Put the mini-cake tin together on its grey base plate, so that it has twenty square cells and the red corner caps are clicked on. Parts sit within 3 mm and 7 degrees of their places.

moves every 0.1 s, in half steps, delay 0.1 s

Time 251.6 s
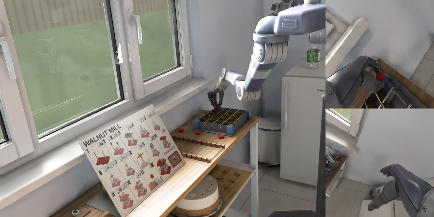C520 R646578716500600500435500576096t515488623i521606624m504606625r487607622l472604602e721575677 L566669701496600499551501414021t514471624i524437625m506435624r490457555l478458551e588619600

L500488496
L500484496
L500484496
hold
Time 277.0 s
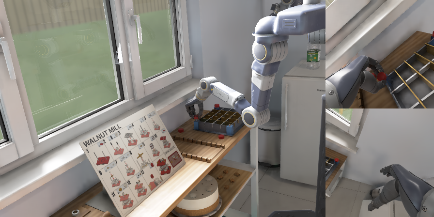C520 R646578716500600500435500576096t515488623i521606624m504606625r487607622l472604602e721575677 L530664652503600507571503429020t515472624i524436625m505437625r490456556l478458551e587637566

hold
hold
L501504498
L501510498
L501514496
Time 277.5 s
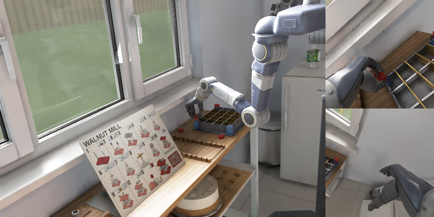C520 R646578716500600500435500576096t515488623i521606624m504606625r487607622l472604602e721575677 L530665652503600507571503429020t515472624i524436625m505437625r490456556l478458551e587637566

L499514497
L499512497
L500508496t502482494i498509497m500508496
Lt501494499i499503499m500503499
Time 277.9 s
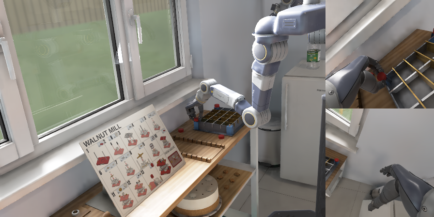C520 R646578716500600500435500576096t515488623i521606624m504606625r487607622l472604602e721575677 L530668652503600507571503429020t515472624i524436625m505437625r490456556l478458551e587638566

L501500498t500501500i500499500m500499500
Lt500502500i500498500m500498500
Lt500503500i500497500m500497500
Lt500504500i500496500m500496500
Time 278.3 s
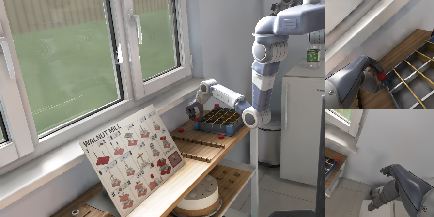C520 R646578716500600500435500576096t515488623i521606624m504606625r487607622l472604602e721575677 L530668652503600507571503429025t515474624i524433625m505435625r490456556l478458551e588638565

Lt500506500i500495500m500493500r500502504l501502502
Lt500506501m501495500l500501503
Lt500506501r500502507l501502506
Ll500501504
